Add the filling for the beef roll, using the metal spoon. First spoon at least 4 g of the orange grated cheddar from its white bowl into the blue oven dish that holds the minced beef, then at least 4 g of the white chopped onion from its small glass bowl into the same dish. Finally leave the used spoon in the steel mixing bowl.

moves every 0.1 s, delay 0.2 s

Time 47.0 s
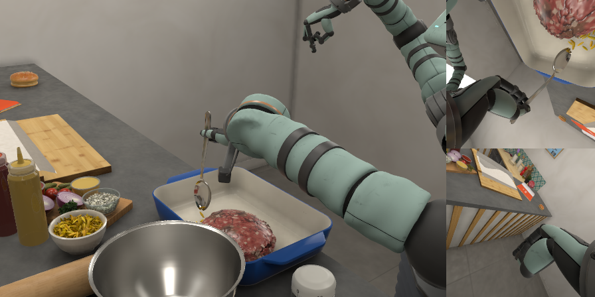C522 R561552553500600500408500539000t518537567i515540604m505537563e634547582 L494570450424516563436468430000t513467604i520456605m506458605e560565353

L501468505497499502500
L494471505496496503500
L484478502496493503500
L471488497496490502500
L461495494496488501500
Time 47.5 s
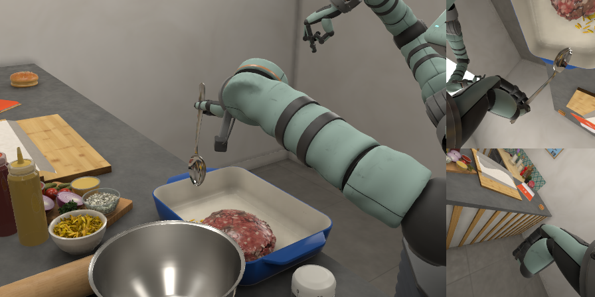C522 R561552554500600500408500539000t518537567i515540604m505537563e634547582 L490557451420516558441463428000t513467604i520456605m506458605e558558358

L457499493496487501500
L455499493496486502500e488491528
L454499493496485502500
L455500492497486502500
L458503492497488502500t500488495m499506496
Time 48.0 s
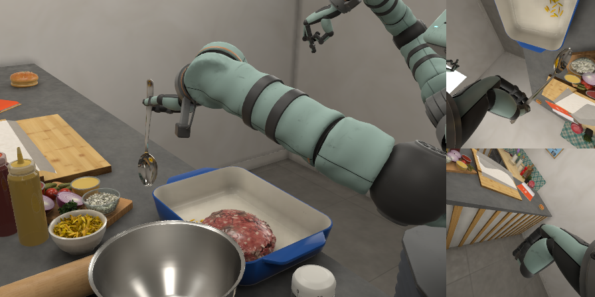C522 R561552553500600500408500539000t518537567i515540604m505537563e634547582 L465556447408518536460457419000t513467604i520456605m506458605e552553372

L462505492498490501500
L470508492499493501500
L477511493499496501500
L486509494
L493505496
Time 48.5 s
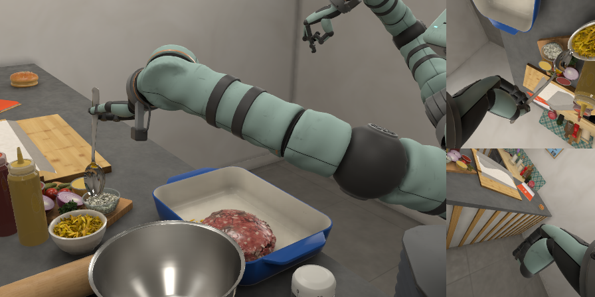C522 R561552554500600500408500539000t518537567i515540604m505537563e634547582 L445560443404518522472453416000t513467604i520456605m506458605e546557388

hold
L501500499
hold
hold
L503499499
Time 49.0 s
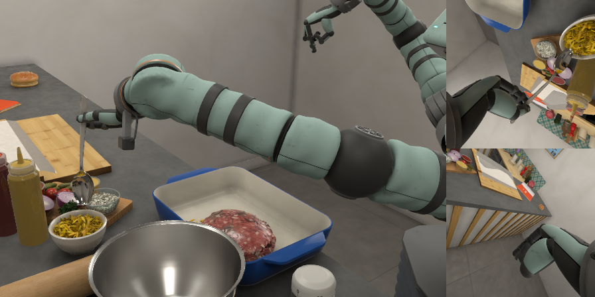C522 R561552554500600500408500539000t518537567i515540604m505537563e634547582 L442562442404517521473453416000t513467604i520456605m506458605e545558391

hold
L502500497502500500500
L501501494504499500500
L501504490508497500500
L500508484513496500500
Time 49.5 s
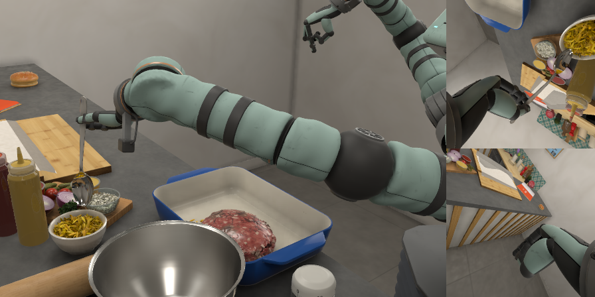C522 R561552554500600500408500539000t518537567i515540604m505537563e634547582 L442562441404517521474456414000t513467604i520456605m506458605e545559389

L500511482515496500500
L500513483513497500500
L501514488509498500500
L502514495503499500500
L502512501498500500500
